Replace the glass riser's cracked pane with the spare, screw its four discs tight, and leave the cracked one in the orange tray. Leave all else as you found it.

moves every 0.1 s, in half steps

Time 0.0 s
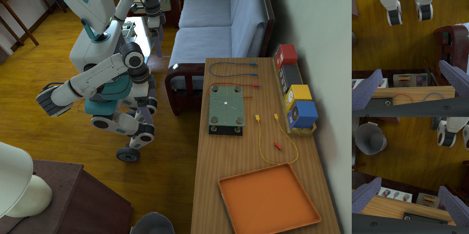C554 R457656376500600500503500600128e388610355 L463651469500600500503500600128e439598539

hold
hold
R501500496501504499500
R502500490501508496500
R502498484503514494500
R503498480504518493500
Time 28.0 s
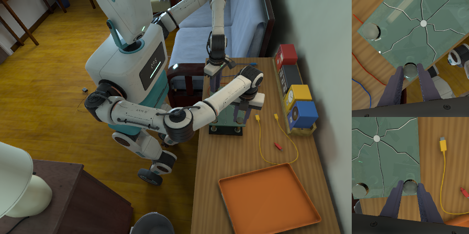C554 R550690376500600500594500466031e489622332 L528690427499600500433500426031e531600499

R501498501500392500500 L500500500500394500500e493480496
R501498501500392500500 L500500500500394500500
R501498501500392500500 L500500500500392500500
R501498501500392500500 L500500500500392500500
R500498500500390500500 L500500500500394500500e492478491
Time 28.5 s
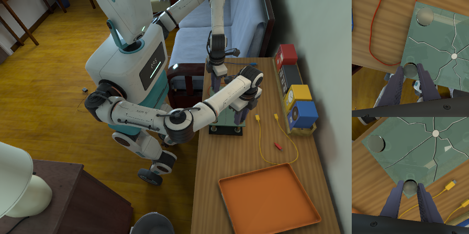C554 R550690376500600500572500569031e489623331 L528690427499600500536500407031e529596497

R500498500500390500500 L500498500500394500500
R500498500500392500500 L500498500500392500500
R500498500500392500500 L500498500500416500500
R500498500500392500500 L500498500500460500500
R500498500500416500500
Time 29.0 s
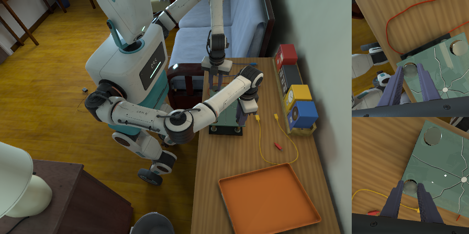C554 R550690376500600500479500598031e489624331 L528690427500600500591500459031e528591496

R500498500500460500500
R500498500500490500500 L500500500500500500500
hold
hold
R500498500500500500510 L500500500500500500510
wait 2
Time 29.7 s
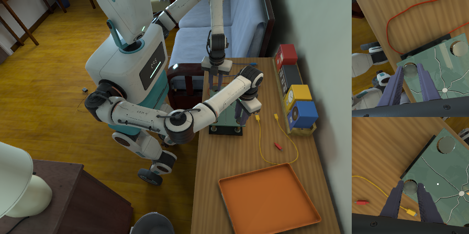C554 R550690376500600500462500592036e489624331 L528690427500600500591500459036e528591496

hold
R500502500500524500500
R500502500500568500500
R500500500500598500500 L500500500500524500500
R499500501500606500500 L500500500500566500500
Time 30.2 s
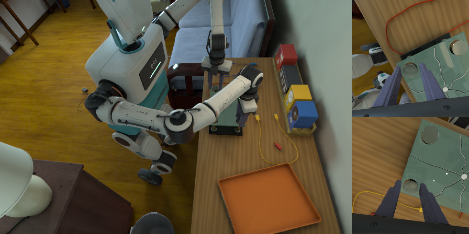C554 R550689376500600500504500600041e489624331 L528690427500600500588500453041e528592496

R499500501500608500500 L500500500500596500500e506514506
R500500500500608500500e499488501 L500498500500606500500
R500500500501608499500 L500500500501608499500
R501500499501608499500 L500500500500608500500
R501500499501608501500 L500500500500606500500e508512506
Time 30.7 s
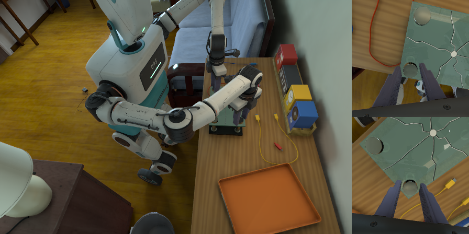C554 R550690376501600500581499558041e489622331 L528690427500600500522500402041e530597498

R500500500501608501500 L500500500500606500500
R499500501500608500500 L500500500500608500500
R500500500500608500500 L500500500500606500500e503514506
R500498500500608500500 L500500500500606500500
R500500500500608500500 L500500500500608500500
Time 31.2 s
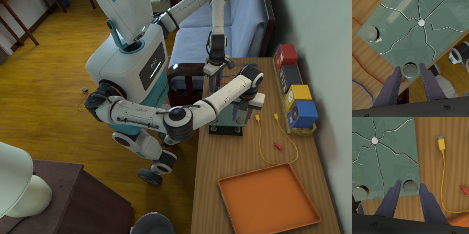C554 R550690376500600500588500452041e489620332 L528689427500600501423500437041e531601499

R500500500499608499500 L500500500500608500500e504512504
R500500500500608500500 L500500500500606500500
R500500500500608500500 L500500500500606500500
R501500499500608500500 L500502500500606500500e503510503
R500500500500608500500 L500500500500608500500
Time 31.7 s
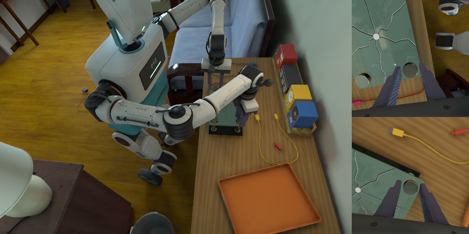C554 R550690376500600500516500401041e489619332 L528690427500600500402500522041e532604500

R499500499500608500500 L500500500500608500500
R500500500500608500500 L500500500501606501500
R500500500500608500500 L500500500500606500500e501508499
R500500500500608500500 L500500500500608500500
R500500500500608500500 L500500500500608500500
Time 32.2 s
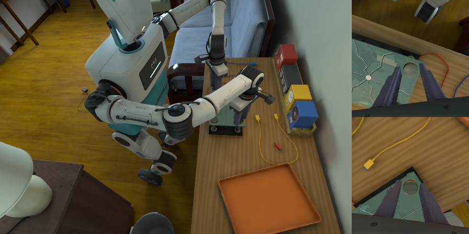C554 R550690376500600500418500443041e489617332 L528689427500600500476500597041e533608501

R500500500500608500500 L500500500500606500500e501508501
R500500500500608500500 L500500500501606499500
R500498500500608500500 L500500500501606499500
R500500500500608500500 L500500500500608500500e501508501
R500500500500584500500 L500500500500608500500
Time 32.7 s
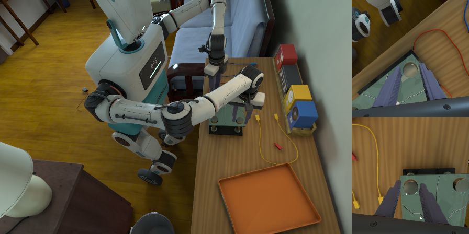C554 R550690376500600500408500540041e488615333 L528690427500600500569500572041e534610501

R499500501500542500500 L500500500500606500500
L500500500500582500500
L500500500500540500500
L500500500
Le499492499
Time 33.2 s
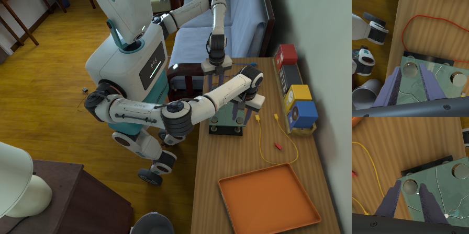C554 R550690376500600500417500556041e488615333 L528690427500600499598500522041e534612502

hold
hold
hold
R500500500500500500460 L500500500500500500460
hold
hold
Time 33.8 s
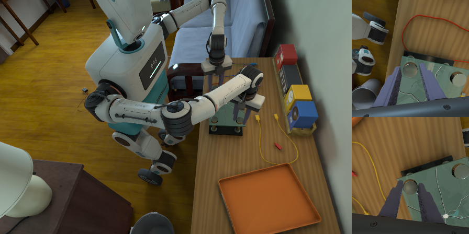C554 R550690376500600500417500556031e488615333 L528689427500600499597500522032e534611501

hold
hold
hold
L500500500500476500500
L500500500500434500500
L500500500500404500500e499492496
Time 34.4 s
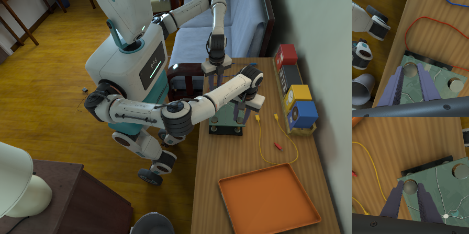C554 R550690376500600500417500556031e488615333 L528689427500600500590500544031e534611501

L500500500500394500500
R500500500500476500500 L500500500500394500500e497488497
R500500500500432500500 L500500500500394500500
R500500500500402500500 L500500500500392500500
R500500500500392500500 L500500500500392500500e499488496
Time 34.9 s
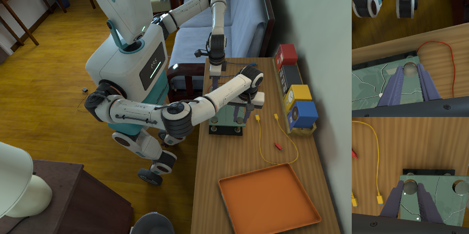C554 R550690376500600500401500516031e488616332 L528689427500600500512500599031e533609501

R500500500499392501500 L500500500500394500500
R500500500499392501500 L500500500500394500500
R500500500500392500500 L500500500500392500500e497488497
R500500500500392500500 L500500500500392500500
R501500499500392500500 L500500500500392500500e496486499
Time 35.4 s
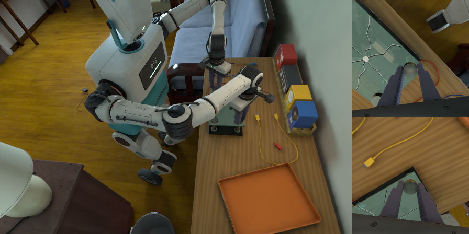C554 R550690376500600500427500431031e489618332 L528689427500600501429500570031e533606500

R501500499500392500500 L500500500499394499500
R501500499500392500500 L500500500499394499500
R501500499500392500500 L500500500499392499500e496486499
R503500500500392500500 L500500500499392499500
R501500501500392500500 L500500500499394499500
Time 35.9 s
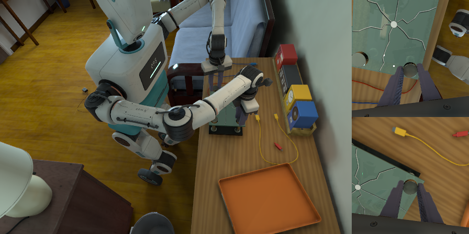C554 R550689376500600500520500402031e489620332 L528689427500600500403500477031e532602499

R501500501499390499500 L500500500500394500500e494482494
R501500501499390499500 L500500500500392500500
R501500501500392500500 L500500500500392500500
R501500501500392500500 L500500500500394500500
R501500501500392500500 L500500500500394500500e493480493
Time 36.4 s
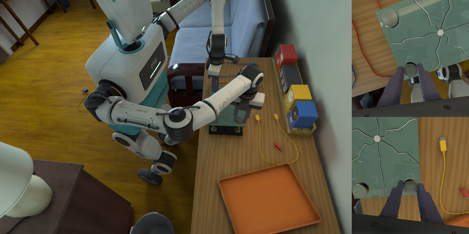C554 R550689376500600500597500475031e489622332 L528689427500600500476500403031e530599498

R501500501500392500500 L500500500500392500500
R501500501500392500500 L500500500500392500500
R501498501500390500500 L500500500500394500500
R501498501501390499500 L500500500500394500500e492478491
R500498500500392500500 L500500500500392500500
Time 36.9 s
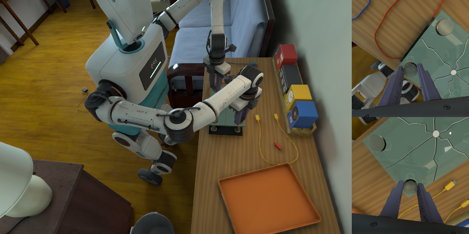C554 R550689376500600500572500570031e489623331 L528689427500600500569500428031e528593497

R500498500500392500500 L500500500500416500500
R500498500500392500500 L500500500500460500500
R500498500500392500500
R500498500500392500500
R500498500500416500500
